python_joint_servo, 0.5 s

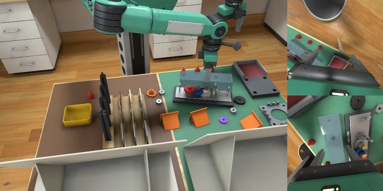R joints 99 9 -106 92 -82 76 25, 550 53 57, 0 0 -100, 82 -57 0, 74. L joints 91 54 -80 126 97 -98 73, 451 218 153, 0 0 -100, 0 100 0, 110. Torso joints 521. Camera 1158 -494 673, -67 29 -68, 43 90 -5
right.servo_j([1.726, 0.166, -1.848, 1.601, -1.425, 1.319, 0.434])
right.gripper.move(0.074)
left.servo_j([1.591, 0.940, -1.403, 2.206, 1.689, -1.711, 1.277])
left.gripper.move(0.110)
torso.move(0.521)

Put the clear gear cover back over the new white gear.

right.servo_j([1.712, 0.164, -1.857, 1.596, -1.438, 1.308, 0.433])
